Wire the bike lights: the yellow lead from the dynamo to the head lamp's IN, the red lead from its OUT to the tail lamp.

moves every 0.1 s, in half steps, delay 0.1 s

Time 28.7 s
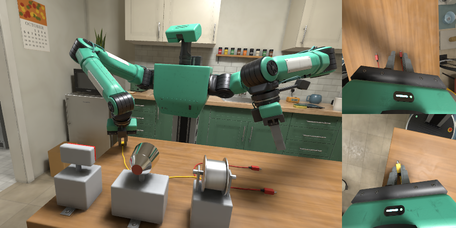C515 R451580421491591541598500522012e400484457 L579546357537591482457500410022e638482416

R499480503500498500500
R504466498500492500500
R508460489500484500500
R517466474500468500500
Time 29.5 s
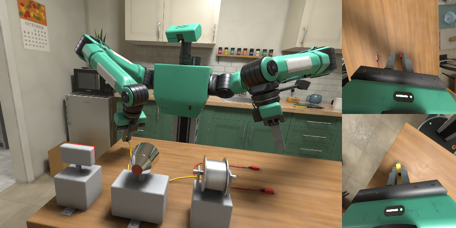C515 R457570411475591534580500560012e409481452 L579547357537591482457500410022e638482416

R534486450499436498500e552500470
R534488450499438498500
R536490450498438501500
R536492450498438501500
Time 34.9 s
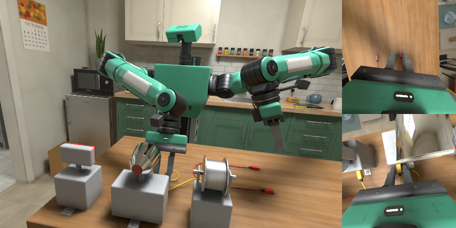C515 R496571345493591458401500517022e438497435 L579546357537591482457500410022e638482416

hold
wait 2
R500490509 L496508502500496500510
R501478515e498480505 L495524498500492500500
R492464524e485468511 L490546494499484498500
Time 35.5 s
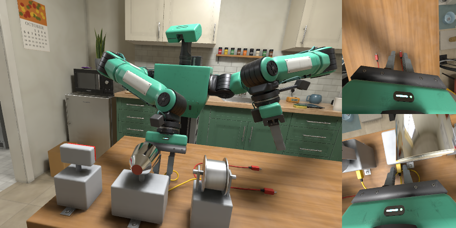C515 R496571346493591458401500517022e438497435 L579547357538591482458500409030e637482415

R478456533e469470515 L487564491499478498500
R450462539502502499500e445474524 L482572491500476500500
R423472543e428478530 L484570490500476500500
R406478545504504498500e420482536 L488552493498482501500
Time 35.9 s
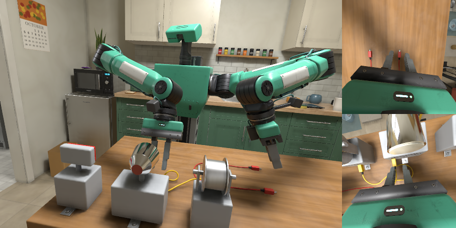C515 R491563352493591458402500517022e431489439 L577560355540591488471500404032e631486410

R403482547e420484541 L492530497498488501500
R403484547504502500500e422486546 L498512501
R400484546504504500500 L499502503
R402484545504504500500
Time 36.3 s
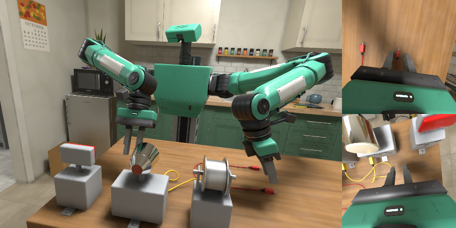C515 R467559363492592461402500519022e408483451 L575569354541591492481500402032e627489406

R402484545506504499500
R402484545
R403480547504504498500
R403478548504504500500e444496560
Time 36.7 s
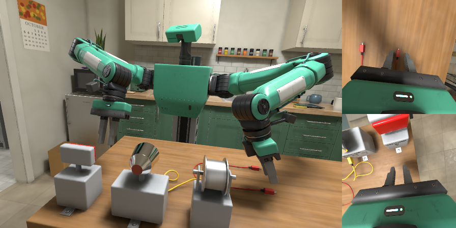C515 R446555372492593464402500522022e392483465 L575569354541591492481500402032e627489406

R405478548506504499500e450494562
R408478549506506499500
R406476549506506499500
R407472551506506499500
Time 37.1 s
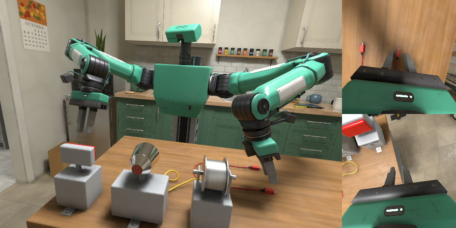C515 R426551382491594468403500526022e381482480 L575569354541591492481500402032e627489406

R409470550508506498500
R415470550508506498500e470500559
R422470546505506497500e477498553
R444476536505504497500
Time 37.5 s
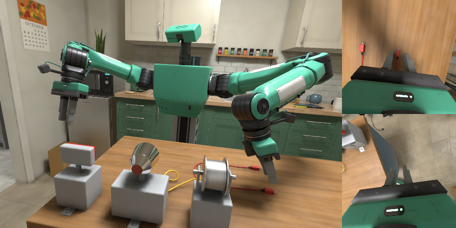C515 R408546392492596473404500529022e374483491 L575569354541591492481500402032e627489406

R467486523504502500500
R485494511503502501500
R495496504
hold
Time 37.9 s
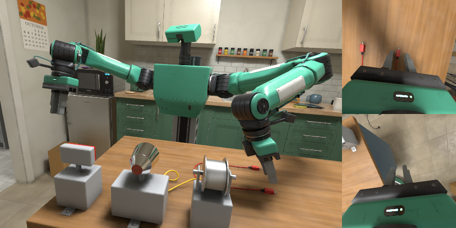C515 R399542397492597476405500532022e372483498 L575569354541591492481500402032e627489406

R501498502
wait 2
R503498501
L503498501
hold
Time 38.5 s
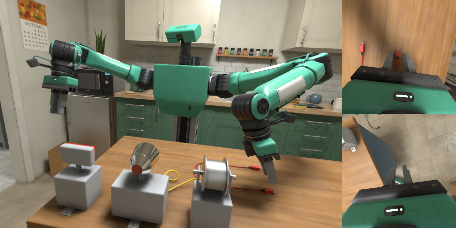C515 R399542397492597476405500532022e372483497 L575569354541591492481500402032e627489406

hold
hold
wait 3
L501508502
L501520502500498500500e496522491
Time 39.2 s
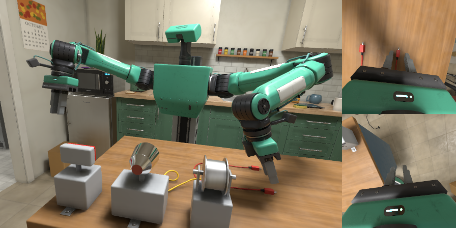C515 R400542397492597476405500532022e372483497 L575570354541591492481500402032e627489406

L501534502e497536488
L501542502500498500500e494536487
L502536504e493524490
L499526503e492512493
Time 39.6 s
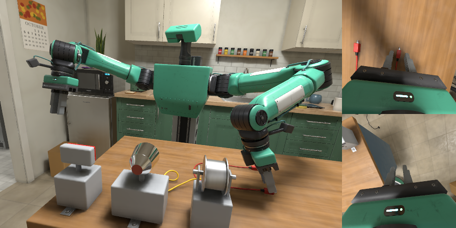C515 R400542397492597476405500532022e372483497 L575578353542591493483500402032e627495404

L499514503
L501506502
R501498502
hold
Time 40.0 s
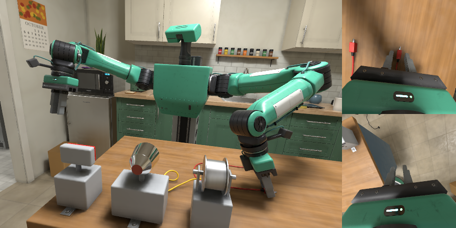C515 R400542397492597476405500532022e372483497 L575580354541591493483500402032e627496404

L501498502500500500468
hold
hold
hold
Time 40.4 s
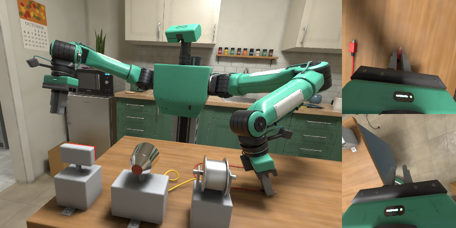C515 R400542397492597476405500532022e372483497 L575580354542591493483500402012e627496404

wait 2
L499490503
L499478503
L488460503500504500500
L473448504500512500500
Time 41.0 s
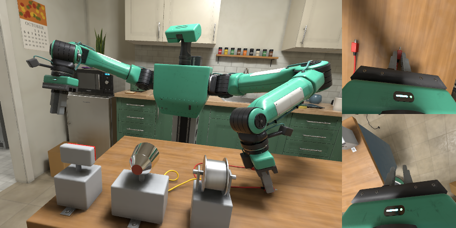C515 R400542397492597476405500532022e372483497 L575577354541591493482500402012e627495404

L447444505500524500500
L421450507500536500500
L404456508499542498500e441472479
L400466508500544500500e437474479
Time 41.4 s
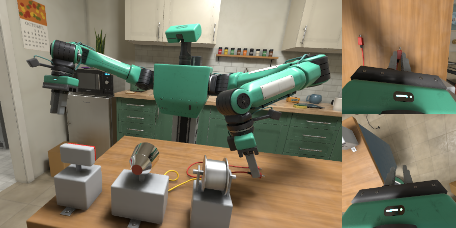C515 R400542397492597476405500532022e372483497 L561566354539591484462500408012e622491403

L395476508500546500500e434484478
L395484508498546501500e432488479
L393494509500546500500e431494480
L389502509501548502500e429500481
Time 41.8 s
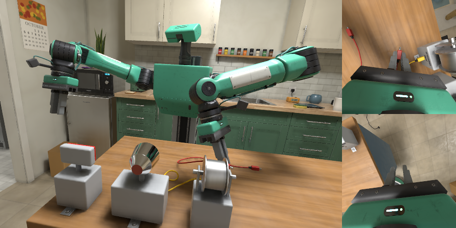C515 R399542397492597476405500532022e372483497 L538562356532590471433500426012e609486399

L389508509501548502500e430504483
L389506509498550501500
L390508511498548501500
L390510511501548502500
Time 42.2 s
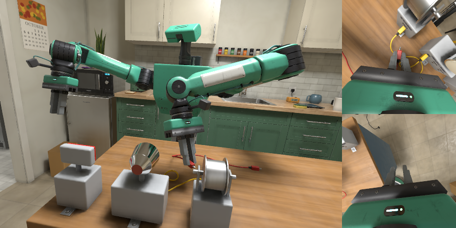C515 R399542397492597476405500532022e372483497 L510564358518591462409500459012e589486394

L390508511501548502500
L393508509499548503500
L407512505498544501500e441514497
L424516499498540501500
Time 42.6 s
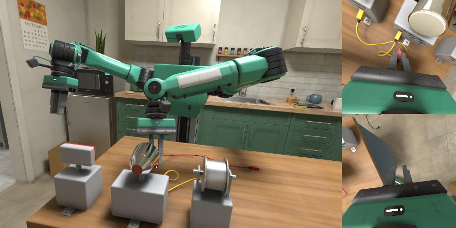C515 R399542397492597476405500532022e372483497 L489566359504591458401500490012e578489393

L447520487501534502500
L469520482501526502500
L487516482498518501500
L497510488498510501500
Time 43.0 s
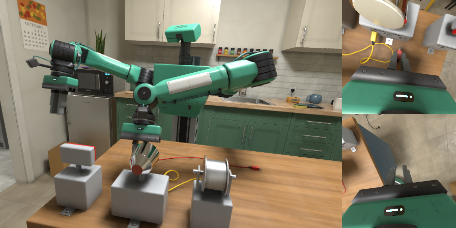C515 R399542397492597476405500532022e372483497 L478571356494591459401500513012e570493392

L502502495
hold
L503498501
hold
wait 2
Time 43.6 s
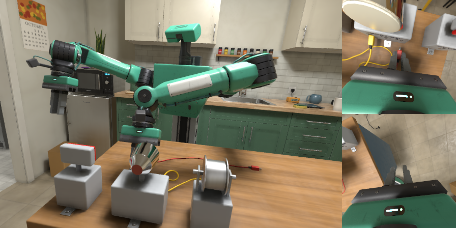C515 R399542397492597476405500532022e372483497 L478571355493591458401500516012e570494392

hold
hold
L505498502
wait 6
L504498494500502500500
L506500484
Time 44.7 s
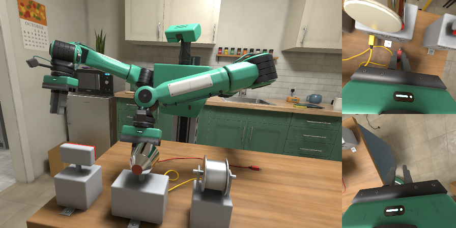C515 R399542397492597476405500532022e372483497 L478571355493591458401500516012e571494392

L506500484
L501498488
L499496489
L499498489
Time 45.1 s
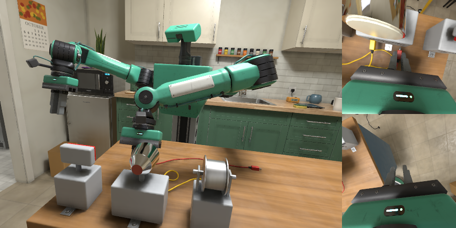C515 R399542397492597476405500532022e372483497 L478572352493591459401500517012e571495392

L500498487
L500496482
L499496480
L499496479
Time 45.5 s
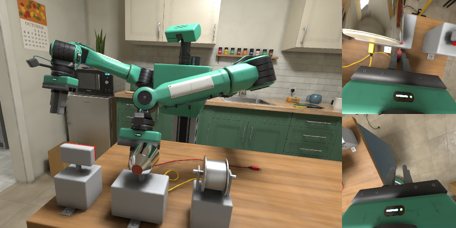C515 R399542397492597475405500532022e372483497 L478572350493591460401500517012e569496392

hold
L501496488
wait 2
L502496495
L505496502
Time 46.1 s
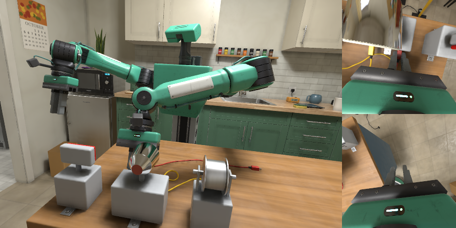C515 R399542397492597475405500532022e372483497 L478572348493591460401500517012e569496392

L504496505
L505496506
hold
hold
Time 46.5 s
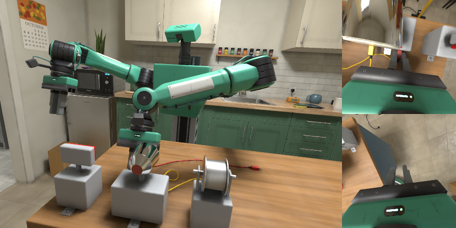C515 R399543396492597476405500532022e372483497 L478572348493591459401500517012e570496392

L504496503500500500510
hold
hold
hold
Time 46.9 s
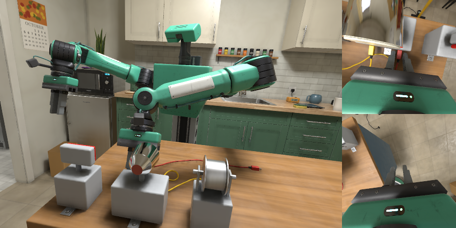C515 R399542397492597476405500532022e372483497 L478572349492591458401500517022e570496392

L502498499
hold
hold
hold
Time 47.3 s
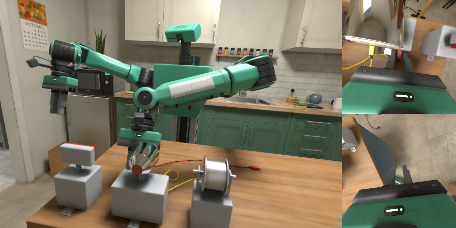C515 R399542397492597476405500532022e372483497 L478572348493591459401500517022e570496392

L503490507
L506480513500498500510
L517466521500494500500
L532460529500490500500
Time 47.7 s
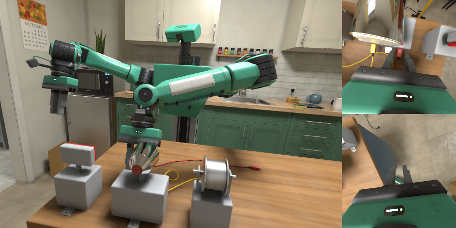C515 R399542397492597476405500532022e372483497 L479568351494591458401500515032e572493392

L559466531500476500500
L586480532500464500500
L601490531500456500500e559478507
L608496530502454499500e560480509
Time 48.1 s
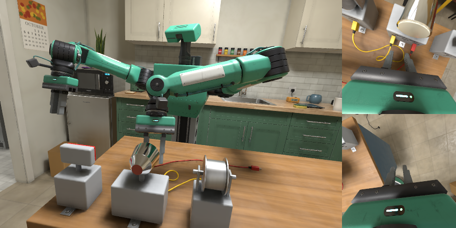C515 R399542397492597476405500532022e372483497 L493563357501590457400500496032e580488393

L608496530502452499500
L610498530500452500500
L610500531500452500500
L609500534502452499500
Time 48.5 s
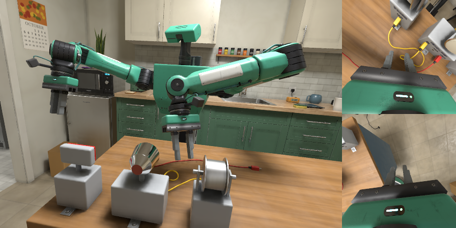C515 R399542397492597476405500532022e372483497 L516562363516591461408499461032e594485395

L609502532502452499500
L607506533502452499500e564502518
L608508535502452499500e568504521
L607510533502452499500e567508524
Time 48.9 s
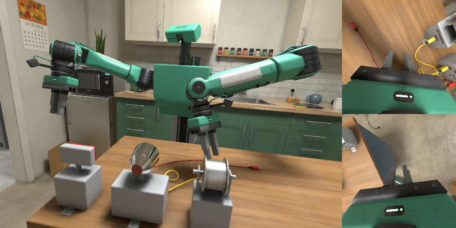C515 R399542397492597476405500532022e372483497 L541563371529591471430499428032e614485401

L607512533500452500500
L605512534499452498500
L601514536502454499500
L599514535502456499500
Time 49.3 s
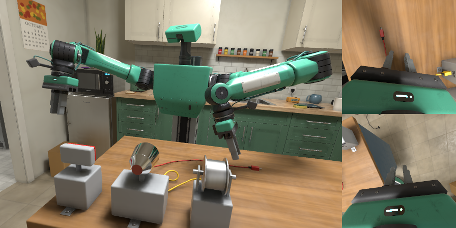C515 R400542397492597476405500532022e372483497 L564566379538591483460500409032e630489408

L585512530502462499500
L567510524500468500500
L545506516499478498500
L527502509499488498500
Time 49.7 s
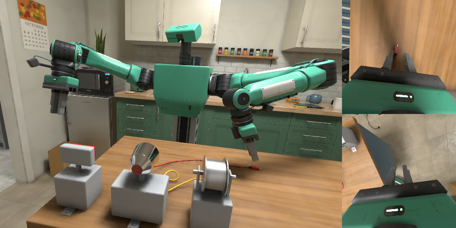C515 R400542397492597476405500532022e372483497 L578569383541591492481500402032e641493414

L512500506
L504498503502498499500
L501498502
L501498502500500500500
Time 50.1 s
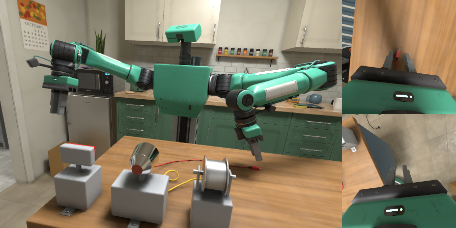C515 R400542397492597476405500532022e372483497 L581569384542591494485501401032e643494416

hold
hold
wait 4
L498498501
L496498502
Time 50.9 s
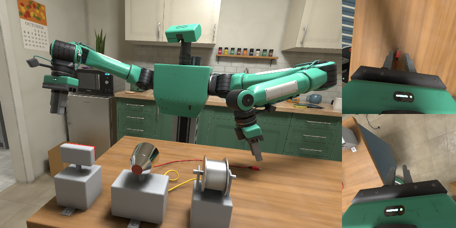C515 R400542397492597476405500532022e372483497 L581569384542591494485500401032e643494416

hold
hold
hold
L501508502e494494496
L499520503
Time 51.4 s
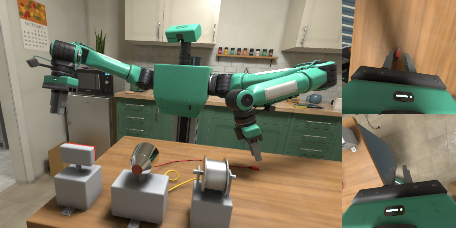C515 R400542397492597476405500532022e372483497 L580569384542591494485500401032e643493416

L498532501500502500500
L498540501
L499538503500502500500
L499528503
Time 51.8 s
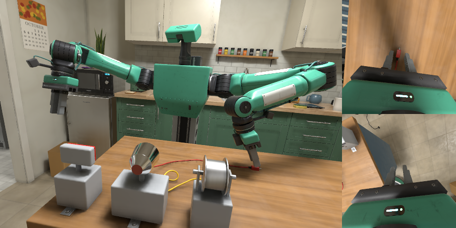C515 R400542397492597476405500532022e372483497 L580577384542591494484501401032e641496414

L501516502
L501506502
hold
hold
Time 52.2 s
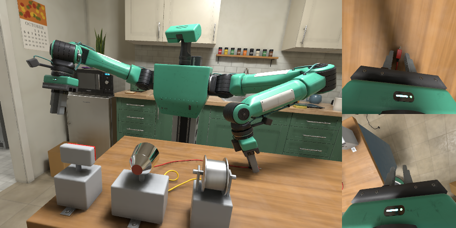C515 R400542397492597476405500532022e372483497 L580580384542591494484500401032e641497413

L501498502500500500468
hold
hold
hold
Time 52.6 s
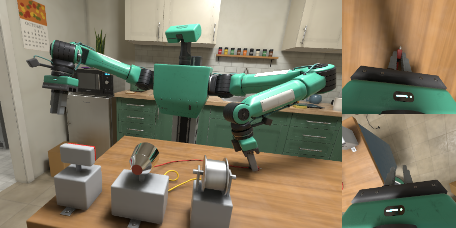C515 R400542397492597476405500532022e372483497 L580580384542591494484501401012e641497413

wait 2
L501490502
L498478501
L489466501498504501500
L473460500500510500500
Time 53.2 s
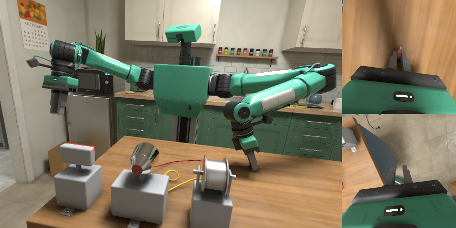C515 R400542397492597476405500532022e372483497 L580577384541591493483500401012e641496414

L442466495500518500500
L414478488499526498500e425470454
L397484485499532498500e410468450
L396486486500534500500
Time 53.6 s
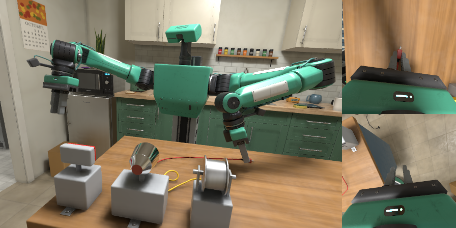C515 R400542397492597476405500532022e372483497 L565571382540590486468500405012e627490406

L396486488501536502500
L396486486499534503500
L394488487498534501500
L391490486498536501500e408490475
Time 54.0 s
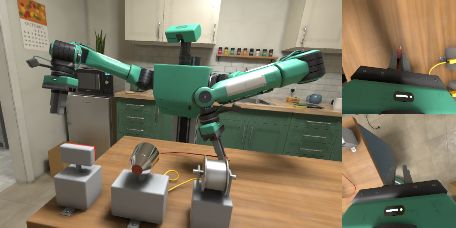C515 R400542397492597476405500532022e372483497 L545569379536591478447500415012e613488400

L391490486499536503500e409490481
L394490487501534502500
L394492487500534500500
L393494485498536501500
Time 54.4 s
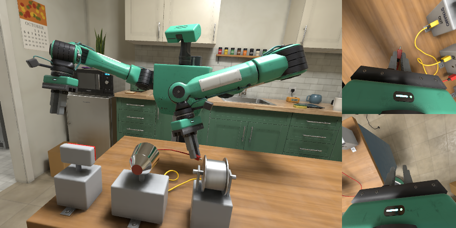C515 R399542397492597476405500532022e372483497 L517567375528591469424501435012e588486394

L393494485498536501500
L393494485499534503500
L394498487499534503500
L394498487498536501500e420510505
